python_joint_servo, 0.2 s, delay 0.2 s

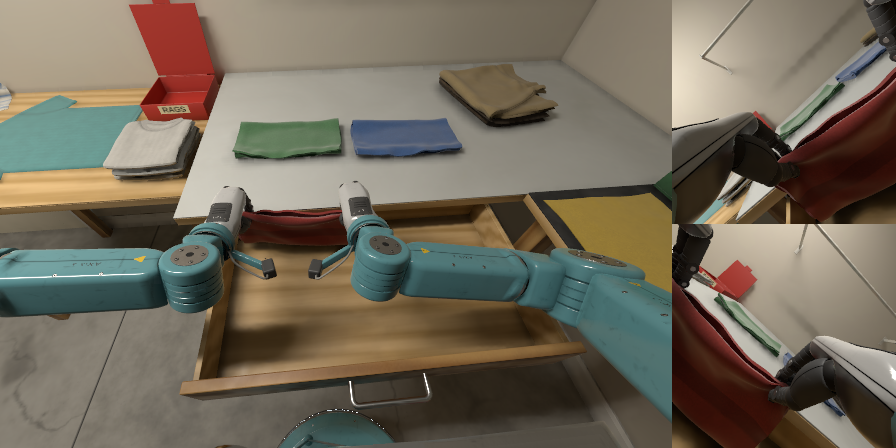R joints 57 27 -79 120 -17 -90 79, 528 -62 869, 53 0 -85, 85 0 53, 2, tips 16 35 125, 22 51 126, 5 52 126. L joints 78 43 -100 127 -9 -84 99, 534 143 870, 53 0 -85, -85 0 -53, 2, tips 16 -35 125, 22 -53 126, 1 -52 126. Torso joints 242. Base. Head -5 52. Camera 170 -7 1289, 61 -5 -79, -9 -100 0
right.servo_j([0.999, 0.473, -1.372, 2.101, -0.291, -1.565, 1.387])
right.gripper.move(0.002)
right.move_thumb(0.016, 0.035, 0.125)
right.move_index(0.022, 0.051, 0.126)
right.move_middle(0.005, 0.052, 0.126)
left.servo_j([1.363, 0.758, -1.753, 2.208, -0.151, -1.466, 1.722])
left.gripper.move(0.002)
left.move_thumb(0.016, -0.035, 0.125)
left.move_index(0.022, -0.053, 0.126)
left.move_middle(0.001, -0.052, 0.126)
torso.move(0.242)
base.move(0.000, 0.000, 0.000)
head.move(-0.089, 0.909)

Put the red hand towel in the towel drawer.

right.servo_j([0.949, 0.485, -1.437, 2.122, -0.403, -1.579, 1.433])
right.gripper.move(0.000)
right.move_thumb(0.020, 0.074, 0.106)
right.move_index(0.018, 0.027, 0.113)
right.move_middle(0.004, 0.040, 0.119)
left.servo_j([1.314, 0.753, -1.818, 2.232, -0.272, -1.519, 1.776])
left.gripper.move(0.000)
left.move_thumb(0.020, -0.074, 0.106)
left.move_index(0.019, -0.027, 0.113)
left.move_middle(0.005, -0.038, 0.118)
